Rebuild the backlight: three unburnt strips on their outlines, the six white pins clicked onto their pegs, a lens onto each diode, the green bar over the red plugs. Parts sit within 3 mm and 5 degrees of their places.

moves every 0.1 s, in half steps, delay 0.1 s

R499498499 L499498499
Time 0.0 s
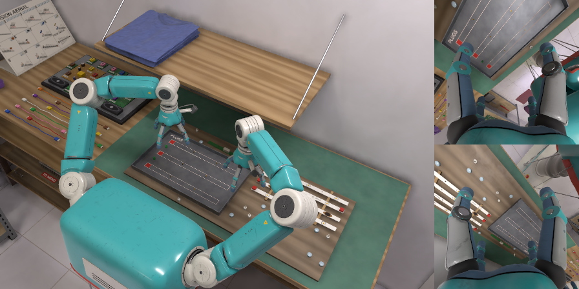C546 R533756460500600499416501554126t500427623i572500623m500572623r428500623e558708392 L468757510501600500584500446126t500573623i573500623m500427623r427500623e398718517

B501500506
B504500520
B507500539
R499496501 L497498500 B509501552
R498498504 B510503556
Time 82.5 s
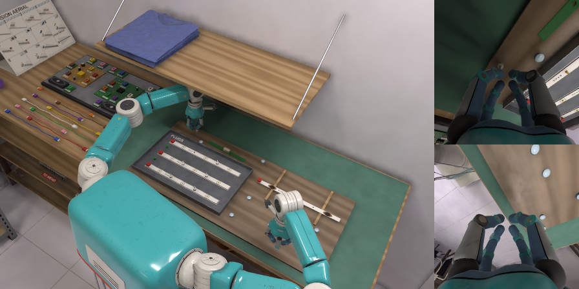C546 R563795420500600500596500471015t500486623i514500623m500514623r486500623e576753350 L488811581499600499575500434015t500514623i514500623m500486623r486500623e426765546

hold
hold
hold
hold
L501508507
L503516511501498499500
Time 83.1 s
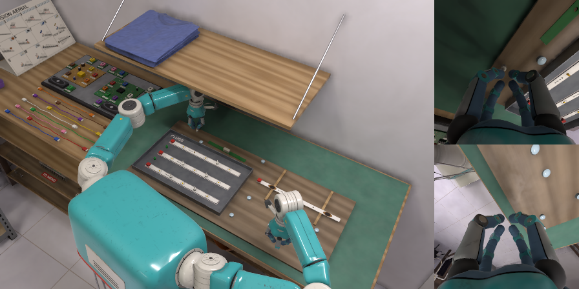C546 R563795420500600500596500471015t500486623i514500623m500514623r486500623e576753350 L488811581500600500575500434015t500514623i514500623m500486623r486500623e427765545

L503522509
L500518503t500495500i495500500m500504500r505500500
L499512499t500494500m500505500
L500506497t500494500i494500500m500505500r506500500
L499502499t500494500i494500500m500506500r506500500
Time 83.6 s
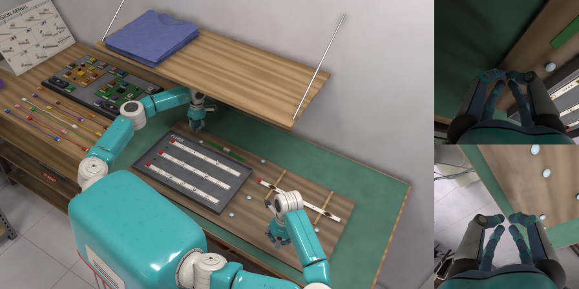C546 R563795420500600500596500471015t500486623i514500623m500514623r486500623e576753350 L489816583500600500576500435007t500509624i510500624m500489623r490500624e427768545

L499500499t500494500i494500500m500506500r506500500
Li494500499m500506499r506500499
Lt500497497i494500496m500506496r506500496
Lt500496496i493500495m500507495r507500495
Lr506500496
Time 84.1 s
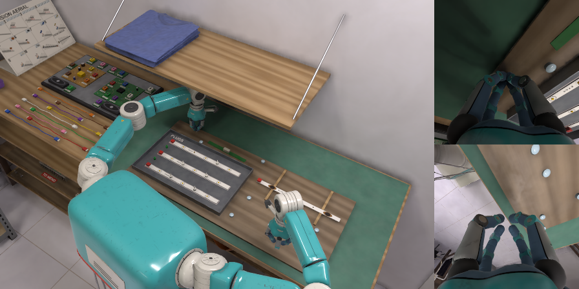C546 R563795420500600500596500471015t500486623i514500623m500514623r486500623e576753350 L489817583500600500576500435001t500506624i507500624m500492624r493500624e427768545

L499496499t500496498m500506497
L499486499i494500497
L499474496
L498462483500502500500
L497460465500504500500
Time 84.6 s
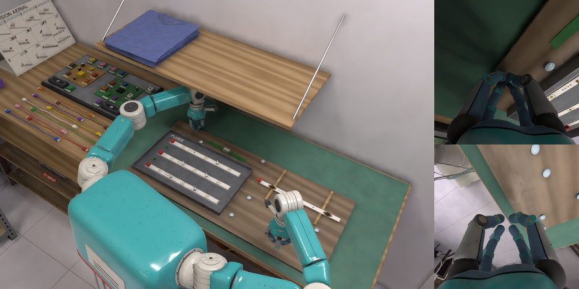C546 R563795420500600500596500471015t500486623i514500623m500514623r486500623e576753350 L489814582500600500576500435001t500506623i507500624m500492624r493500624e426766546

L495472436500506500500
L491486412500508500500
L490488399500508500500
L491484401500508500500
L492490408499506501500
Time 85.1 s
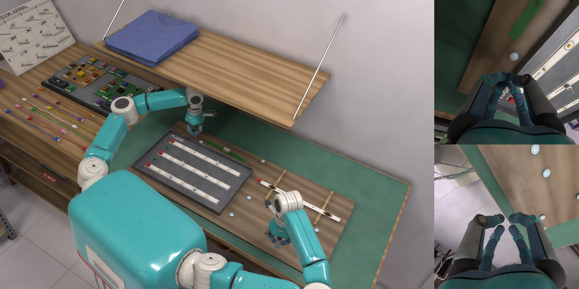C546 R563795420500600500596500471015t500486623i514500623m500514623r486500623e576753350 L487808562500600501571501430001t500506623i507500624m500492624r493500624e416763548

L492498422497506500500
L496506449
L498510472
L499508487499502501500
hold
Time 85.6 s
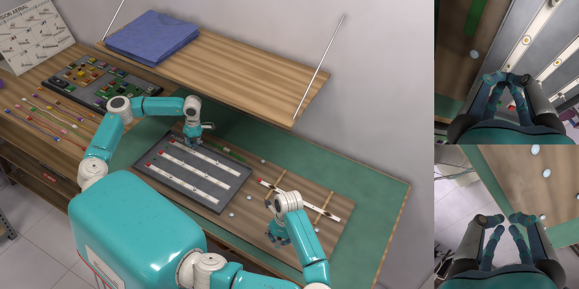C546 R563795420500600500596500471015t500486623i514500623m500514623r486500623e576753350 L486810548500600500569500427001t500506623i507500624m500492624r493500624e415764548

hold
hold
hold
L503506497
L507516496
L506516497501500499500
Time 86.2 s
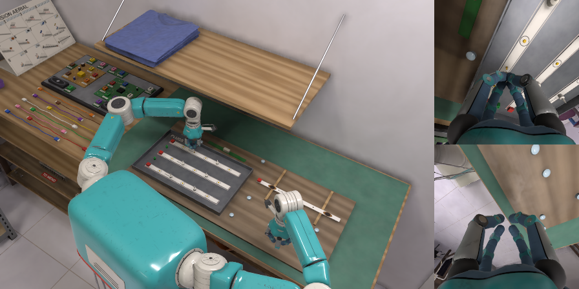C546 R563795420500600500596500471015t500486623i514500623m500514623r486500623e576753350 L487812547500600500568500427001t500506623i507500624m500492624r493500624e416765548

L501512499
L499508499
L499506499
L499506499
L499512499
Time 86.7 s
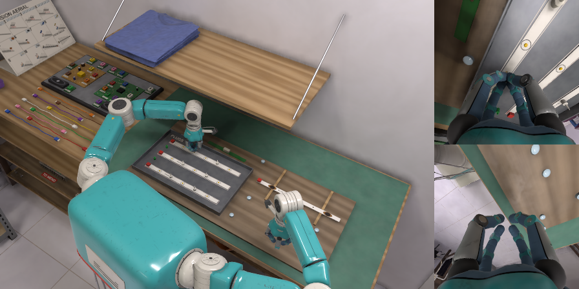C546 R563795420500600500596500471015t500486623i514500623m500514623r486500623e576752350 L487814547500600500568500427001t500506623i507500624m500492624r493500624e415766548

L499516499
L499520499
L497524500
L497526500
L497526500
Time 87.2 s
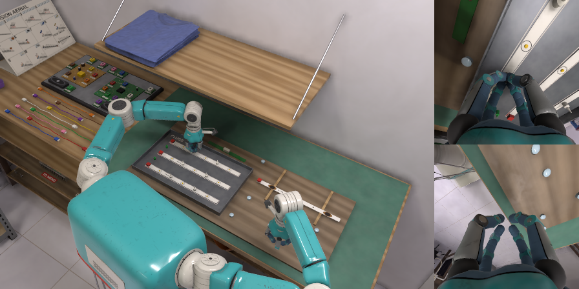C546 R563795420500600500596500471015t500486623i514500623m500514623r486500623e576753350 L487816547501600501568500427001t500506623i507500623m500492623r493500623e415768548

L497522500
hold
hold
L497510500t500498499i497500499m500503499r503500499
L499496501499502501500t500501500i499500500m500501500r501500500
L501478507499508501500t500502500i501500500m500498500r498500500
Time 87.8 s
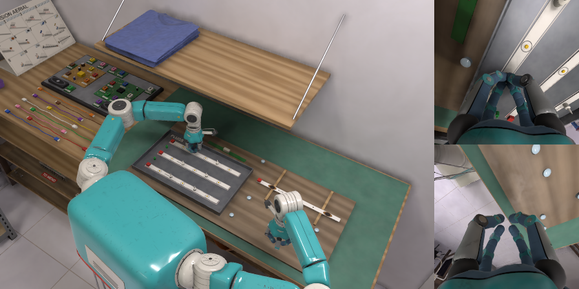C546 R563795420500600500596500471015t500486623i514500623m500514623r486500623e576753350 L487816547501600501568500427001t500506623i507500624m500492624r493500624e415767548

L502462517500518500500t500503500i503500500m500497500r497500500
L515464541500538500500t500503500i505500500m500495500r497500499
L522482564500554500500t500496500i495500500m500505500r502500499
L524494566500554500500t500494500i494500500m500506500r501500500
L518496554500546500500t500494499
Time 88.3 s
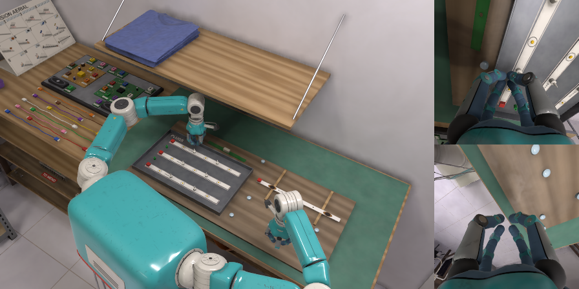C546 R563794420500600500596500471015t500486623i514500623m500514623r486500623e576753350 L491810558500600500543500410004t500508624i509500624m500490624r490500623e421765547

L512496536501532499500i495500497m500504498r504500499
L507496521501520499500t500493497i490500495m500508496r508500497
L504498510500510500500
L501498501
Lm500508496
